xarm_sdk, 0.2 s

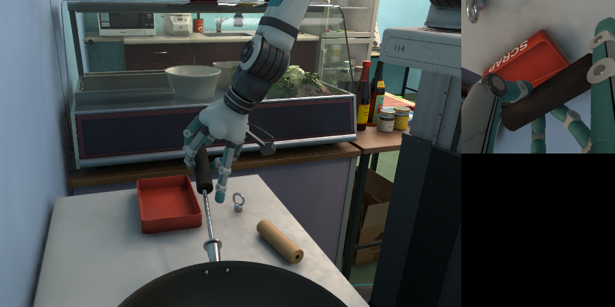R 634 -125 147, 33 -37 -87, 88 -22 42, 29, tips 0 -24 146, 96 -31 143, 13 18 146, -13 18 146, -90 -29 144. Base. Camera 965 550 480, -47 -79 -38, -86 50 2
arm.set_servo_cartesian([634.2, -125.4, 147.2, 153.9, 14.9, 68.9])
arm.set_gripper_position(158)
arm.move_thumb(0.0, -23.9, 146.2)
arm.move_index(95.8, -31.1, 142.7)
arm.move_middle(12.9, 18.1, 145.7)
arm.move_ring(-12.5, 18.1, 146.0)
arm.move_little(-90.0, -29.4, 144.5)
base.move(0.0, 0.0, 0.0)

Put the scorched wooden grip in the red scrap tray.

arm.set_servo_cartesian([629.6, -136.4, 150.4, 153.9, 15.0, 68.8])
arm.set_gripper_position(80)
arm.move_thumb(0.0, -12.1, 140.6)
arm.move_index(99.6, -32.1, 139.9)
arm.move_middle(8.8, 9.4, 140.9)
arm.move_ring(-8.3, 8.6, 141.3)
arm.move_little(-89.9, -29.3, 144.5)
